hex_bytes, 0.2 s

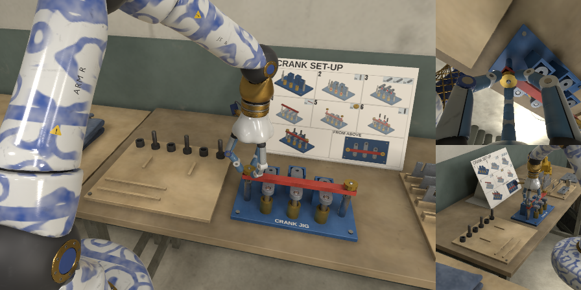R 76 435 571, -1 100 0, 100 1 -10, 25, tips 0 -21 146, 19 10 146, -17 11 146. Base. Camera 537, 0 54 84, 100 0 0

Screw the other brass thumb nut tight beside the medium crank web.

8008008007FF7FE6EDCE08007E680381780D8047E2807805800800800
